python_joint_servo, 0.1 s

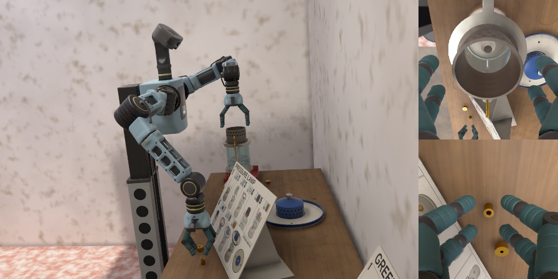R joints 73 106 -123 94 -87 40 -10, 200 -586 810, 0 0 -100, -100 8 0, 25, tips 18 -20 131, 19 21 131, -19 21 131, -19 -20 131. L joints 111 11 -95 104 -70 84 86, 350 -48 1119, 0 0 -100, 100 -9 0, 98, tips 19 56 131, 19 -58 131, -19 -58 131, -19 55 131. Torso joints 774. Base. Camera 342 -1699 1414, -7 97 -21, 99 5 -9
right.servo_j([1.266, 1.849, -2.148, 1.640, -1.527, 0.696, -0.173])
right.gripper.move(0.025)
right.move_thumb(0.018, -0.020, 0.131)
right.move_index(0.019, 0.021, 0.131)
right.move_middle(-0.019, 0.021, 0.131)
right.move_ring(-0.019, -0.020, 0.131)
left.servo_j([1.943, 0.190, -1.658, 1.815, -1.222, 1.467, 1.506])
left.gripper.move(0.098)
left.move_thumb(0.019, 0.056, 0.131)
left.move_index(0.019, -0.058, 0.131)
left.move_middle(-0.019, -0.058, 0.131)
left.move_ring(-0.019, 0.055, 0.131)
torso.move(0.774)
base.move(0.000, 0.000, 0.000)

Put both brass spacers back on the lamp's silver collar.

right.servo_j([1.265, 1.852, -2.145, 1.645, -1.532, 0.698, -0.167])
right.move_ring(-0.019, -0.021, 0.131)
left.servo_j([1.976, 0.363, -1.629, 1.983, -1.190, 1.498, 1.510])
left.gripper.move(0.094)
left.move_thumb(0.019, 0.053, 0.131)
left.move_index(0.019, -0.054, 0.131)
left.move_middle(-0.019, -0.054, 0.131)
left.move_ring(-0.019, 0.053, 0.131)
